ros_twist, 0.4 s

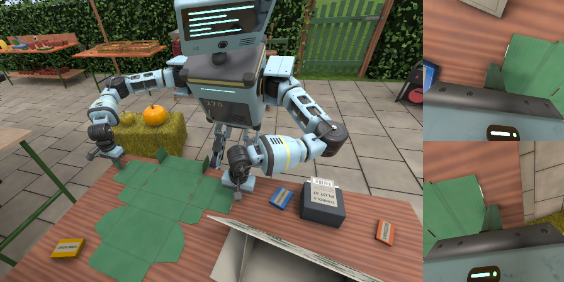R 539 -386 15, 0 0 -100, 6 -100 0, 0. L 507 206 14, -1 -1 -100, 5 -100 1, 0. Base. Camera 941 347 657, -70 -37 -62, -41 91 -9

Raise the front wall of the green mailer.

right_twist: {linear: {x: -0.001, y: 0.025, z: -0.009}, angular: {x: 0.00, y: 0.00, z: 0.00}}
right_gripper: {position: 0.000}
left_twist: {linear: {x: 0.001, y: -0.023, z: -0.009}, angular: {x: 0.00, y: 0.00, z: 0.00}}
left_gripper: {position: 0.000}
cmd_vel: {linear: {x: 0.000, y: 0.000}, angular: {z: 0.000}}
